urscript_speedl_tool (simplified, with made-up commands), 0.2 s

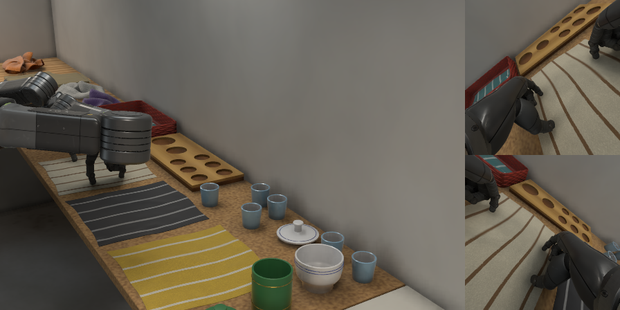R -318 587 1399, -7 99 8, 82 1 57, 41, tips 15 8 124, 15 85 125, 6 44 74, -10 41 66, -21 39 59. L -401 588 1554, 4 99 -10, -91 0 -42, 42, tips 15 -8 124, 15 -85 125, 7 -44 75, -10 -40 66, -21 -39 59. Base. Camera 602, 0 35 94, 100 0 0

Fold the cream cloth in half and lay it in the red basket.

right: speedl(in_tool([0.001, -0.002, 0.014, 0.00, 0.00, 0.00]), a=5)
right: rq_move(146)
right: set_thumb([0.000, 0.000, 0.000])
right: set_index([0.000, 0.000, 0.000])
right: set_middle([0.000, 0.000, 0.000])
right: set_ring([0.000, 0.000, 0.000])
right: set_little([0.000, 0.000, 0.000])
left: speedl(in_tool([0.005, 0.001, 0.008, 0.00, 0.00, 0.00]), a=5)
left: rq_move(145)
left: set_thumb([0.000, 0.000, 0.000])
left: set_index([0.000, 0.000, 0.000])
left: set_middle([0.000, 0.000, 0.000])
left: set_ring([0.000, 0.000, 0.000])
left: set_little([0.000, 0.000, 0.000])
set_base([0.000, 0.000, 0.00])
